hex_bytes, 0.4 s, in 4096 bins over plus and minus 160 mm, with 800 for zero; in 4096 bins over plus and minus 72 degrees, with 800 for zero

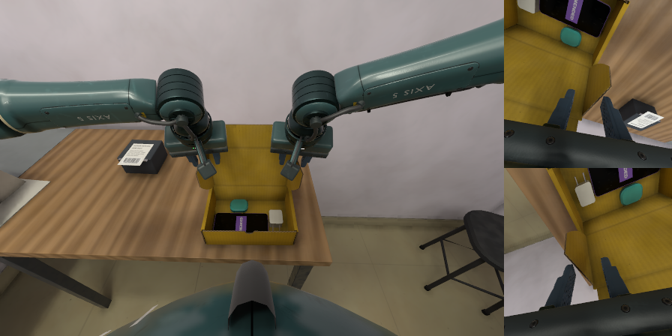R 98 322 359, 4 92 40, -99 -2 14, 40. L -109 320 359, -4 92 40, -99 2 -14, 40. Base. Head 0 44. Camera 532, 0 69 72, 100 0 0

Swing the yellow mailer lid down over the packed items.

79C6717EE6DFA33A18AA479B9997F0927A2C5EBABA800800800800800
